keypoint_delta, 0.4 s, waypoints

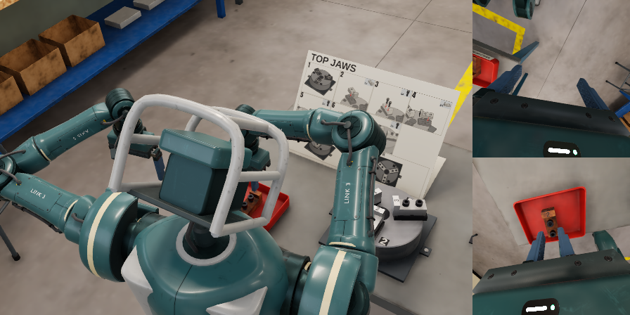R -55 956 915, 0 100 0, 83 0 -56, 26. L -328 901 935, 0 100 -1, -92 0 39, 110. Base. Camera 1054, -6 68 73, 100 9 0

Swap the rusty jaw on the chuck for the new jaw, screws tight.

R501551502501500501500500500 L500500500 B500500500
